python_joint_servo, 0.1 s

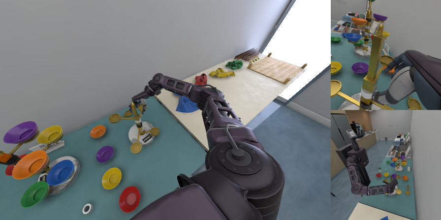R joints 60 49 -64 75 125 -65 -40, 511 -144 206, -31 44 -84, 55 81 22, 31, tips 13 10 104, 13 69 105, 6 37 62, -9 34 55, -18 33 50. Torso joints 682. Base. Head -36 49. Camera 114 -48 660, 53 -38 -76, -58 -81 0
arm.servo_j([1.046, 0.847, -1.117, 1.308, 2.185, -1.136, -0.705])
arm.gripper.move(0.031)
arm.move_thumb(0.013, 0.010, 0.104)
arm.move_index(0.013, 0.069, 0.105)
arm.move_middle(0.006, 0.037, 0.062)
arm.move_ring(-0.009, 0.034, 0.055)
arm.move_little(-0.018, 0.033, 0.050)
torso.move(0.682)
base.move(0.000, 0.000, 0.000)
head.move(-0.620, 0.860)

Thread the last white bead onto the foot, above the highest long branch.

arm.servo_j([1.138, 0.827, -1.102, 1.247, 2.180, -1.219, -0.649])
head.move(-0.619, 0.860)
